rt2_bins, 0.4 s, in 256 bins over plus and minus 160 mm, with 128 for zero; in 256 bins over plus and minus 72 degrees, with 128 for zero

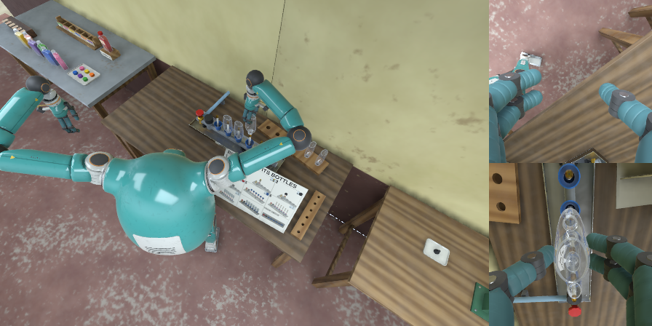R 381 -353 312, -1 1 -100, -84 54 1, 28, tips 0 -22 145, 12 23 146, -12 22 147. L 298 471 315, 0 0 -100, 97 24 0, 56, tips 0 37 145, 12 -36 147, -12 -36 147. Base. Camera -375 -317 1219, 48 -1 -88, 3 -100 3

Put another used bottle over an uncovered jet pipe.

0 128 126 112 128 128 128 229 128 128 128 128 128 128 128 128 128 128 128 128 128 128 128 141 128 128 128 128 128 128 128 128 128 128 128 128
